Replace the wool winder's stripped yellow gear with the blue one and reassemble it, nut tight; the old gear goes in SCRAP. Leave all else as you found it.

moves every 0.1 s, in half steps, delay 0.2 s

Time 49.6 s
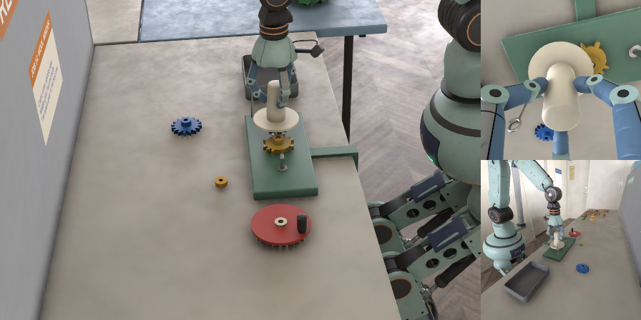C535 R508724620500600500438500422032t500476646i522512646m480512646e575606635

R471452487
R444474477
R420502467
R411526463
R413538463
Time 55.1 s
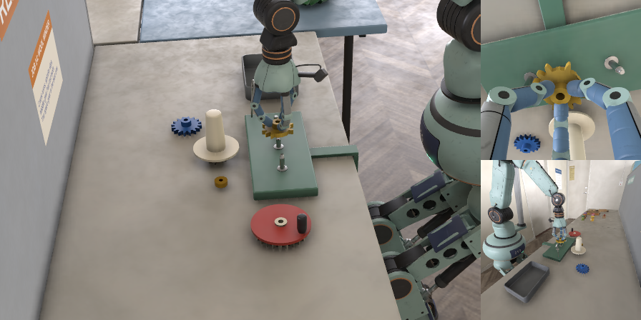C535 R509730608500600500438500422017t500483646i514508645m485509646e569609630

R497462591
R496470601502500501500
R497476606
R499484606
R498498604
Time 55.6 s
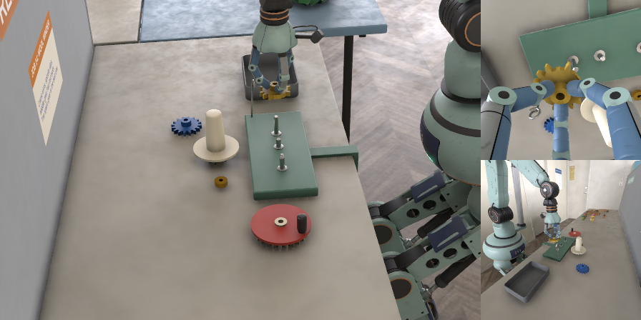C535 R509719630500600499438499422017t500483646i514508645m485509646e578604637

R496514603
R495528605
R496534603
R496536601
R496536595
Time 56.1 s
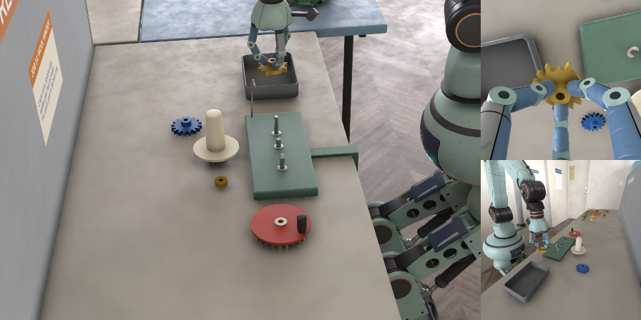C535 R508721658500600499438499422017t500483646i514508645m485509646e577605643

R497532587
R498528575
R498522560
R498516548
R498512535
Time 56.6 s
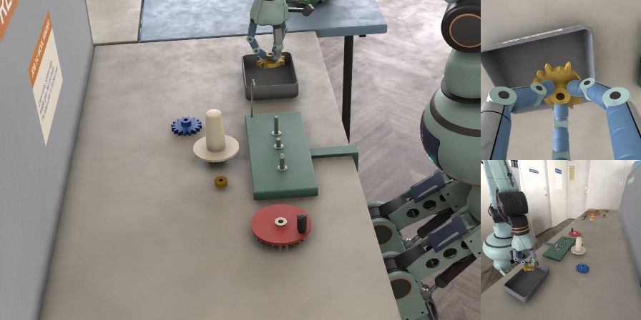C535 R508730681500600499437499422017t500483646i514508645m485509646e568610651

R500508521
hold
Ri486493493m515490492
R500500500
hold
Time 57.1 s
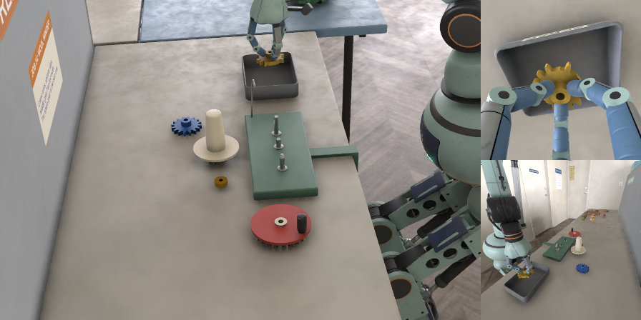C535 R508732688500600499437499422017t500483646i514508645m485509646e565612655

hold
R500516500
R500532500
R498542499
R500544500
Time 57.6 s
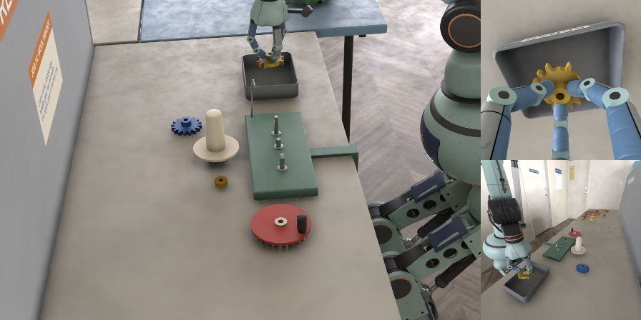C535 R508734688500600500437500422017t500483646i514508645m485508646e565613656

R500538500m516491491
R500532500
R500524500
R500520500t500509496i489494495m512493494
Rt500503499i496498498m504498498
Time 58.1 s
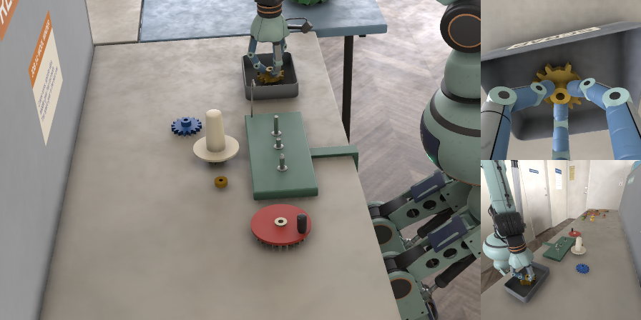C535 R508745688500600500438500422017t500483646i514508645m485509646e559617658

Rt500499500i501500500m499500500
Rt500497500i503502500m497501500
Rt500495500i504502500m496502500
Rt500487500i511506500m489506500
Rt500489500m491505500
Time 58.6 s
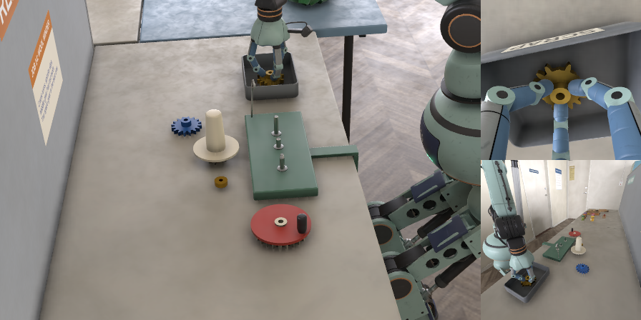C535 R508747688500600500437500422022t500481646i516510646m483510646e558618659

Rt500493500
hold
R500484500t500500501i501500501
R500462500
R494446492
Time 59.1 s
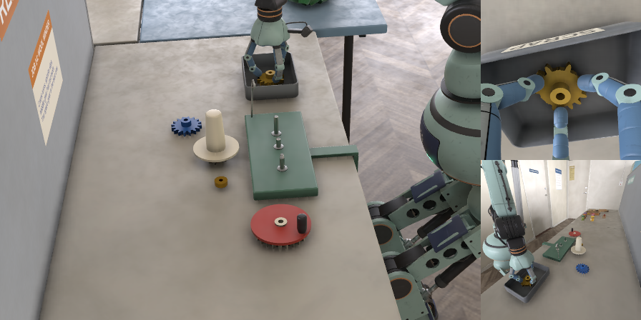C535 R508746688500600500437500422044t500470646i526515646m474515646e558618659

R482444482
R462462461
R438484437
R425502425
R422506420
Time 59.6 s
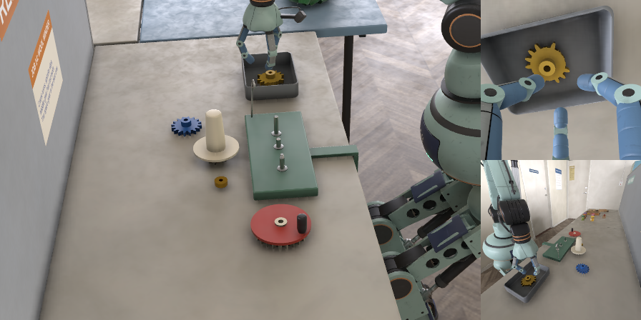C535 R502735682500600500437500422044t500470647i526515647m474515646e562614654

R422508420
R421508422
R421506422
R423506422
R428508426
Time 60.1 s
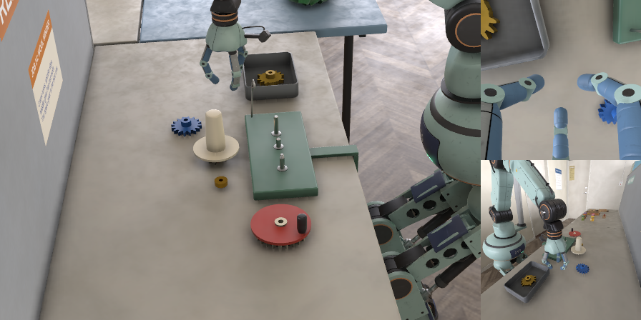C535 R480736660500600500437500422044t500470647i526515647m474515646e551622648

R433508432
R442506443
R453504454
R466504467
R478502477
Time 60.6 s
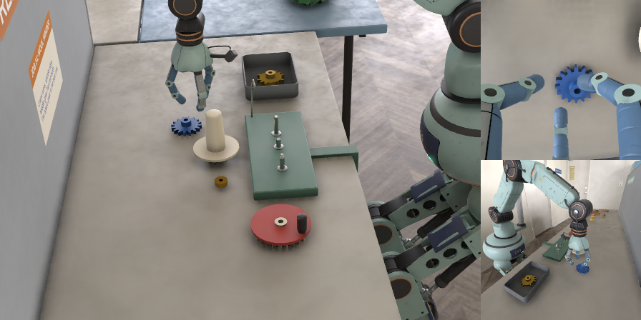C535 R462738642501600500438500422044t500470647i526515647m474515646e540634641

R487500488
R495500494
hold
R500500500
hold
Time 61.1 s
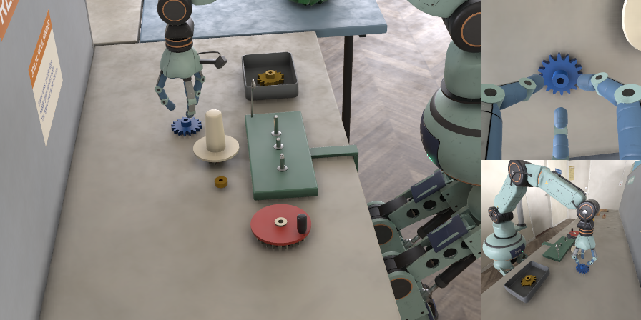C535 R457738638500600500438500422044t500470647i526515647m474515646e537638639

R499512502
R498526501
R498532501
R498532499
R500526500
R500520500t500503500i497499500m501499501
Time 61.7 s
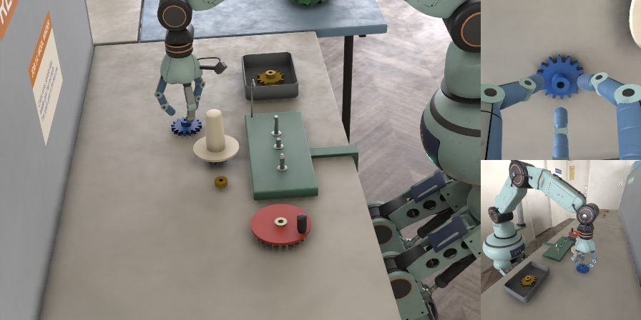C535 R457743638500600500438500422044t500470647i526515647m474515646e535641639

R500514500t500513500i489494500m510495501
Ri489494500m510494500
Rt500512500i489493500m512493500
Ri494497499m506497499
Rt500501499i498499499m505497499
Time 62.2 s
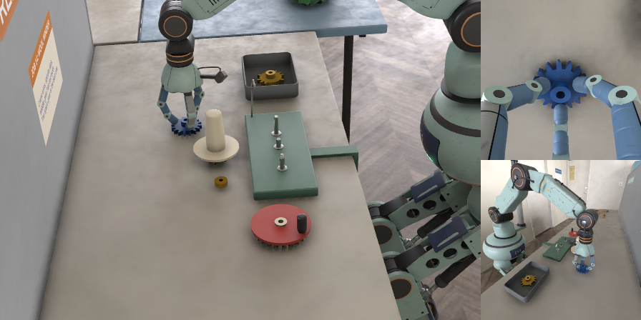C535 R457748638500600500438500422028t500480647i519511647m480512647e534643639

Rt500505497i493497496m506497496
Rt500510495i487493493m512493493
Rt500514493i482490490m517490490
hold
R500486500
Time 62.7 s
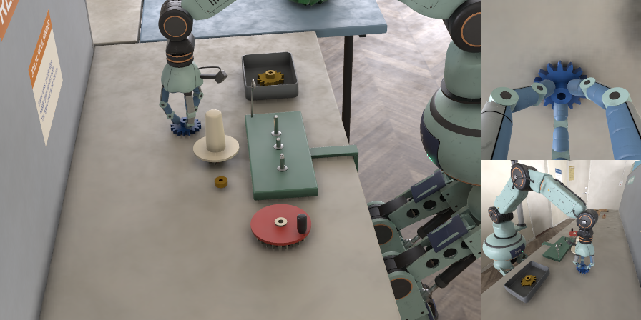C535 R457748638500600500438500422019t500484647i515509647m484509647e534643639

R502466499i484491491
R515448492
R532440483
R550436471
R562436462
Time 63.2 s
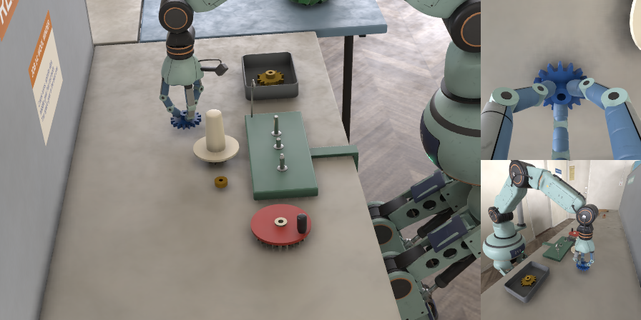C535 R458741637500600500438500422017t500485646i514508646m484509646e536639638

R571444459
R579452455
R583468454
R586484451
R587496449
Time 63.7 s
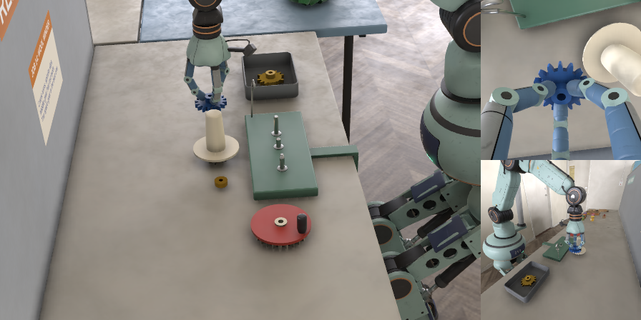C535 R475725627499600500438500422017t500485646i514508646m484509646e552620635

R587502449
R581506454
R574508458
R560514466
R546520472
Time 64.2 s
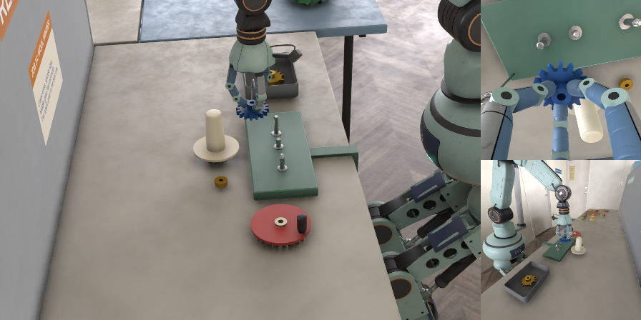C535 R498724614499600500438500422017t500485646i514508646m484509646e568610632

R528528483
R516534490
R507534496
R501528498
R499516502
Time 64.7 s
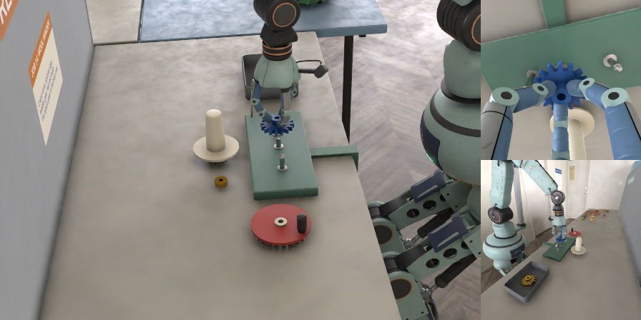C535 R510730608500600500438500422017t500485646i514508646m484509646e570608630

R499506502
hold
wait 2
R500502500
R502508499499500504500
R502512499
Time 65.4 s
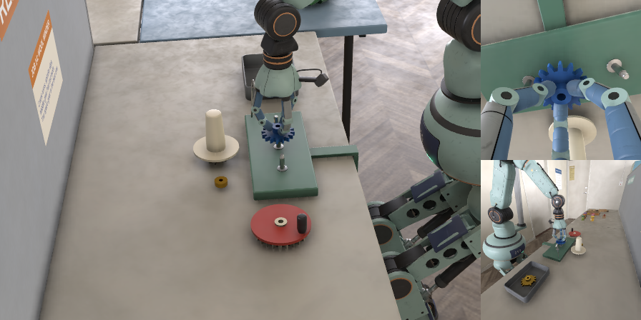C535 R510734607500600500438500422017t500485646i514508646m484509646e568610629

R500510500
R500510500
R500510500
R500510500
R500512500
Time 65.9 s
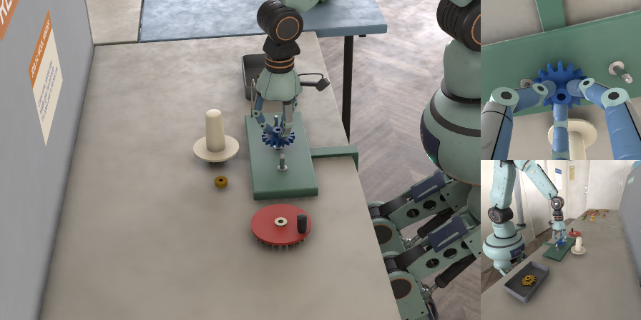C535 R510736607498600500438499422017t500485646i514508646m484509646e567610629

R500512500
R500510500i484492491m518490490
R500510500
R500510500t500511495i486492492m516491491
R500508500t500505498i493496497m507496497
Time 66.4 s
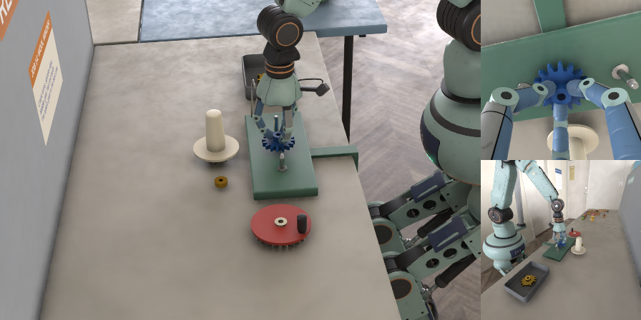C535 R510740607498600500438499422017t500485646i514508646m484509646e565612628

Rt500499500i501500500m499500500
Rt500497500i502501500m498501500
Rt500496500i504502500m496502500
Rt500487500i511507500m489506500
Rm491506500
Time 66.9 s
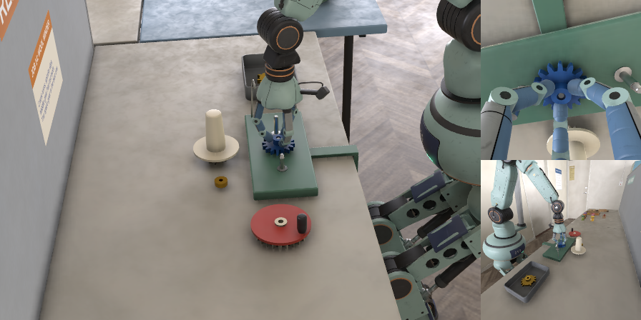C535 R510741607498600500438499422020t500483647i515509647m483509647e564612628

Ri508504500m494504500
hold
R500486500i501500500
R500464500
R500446500
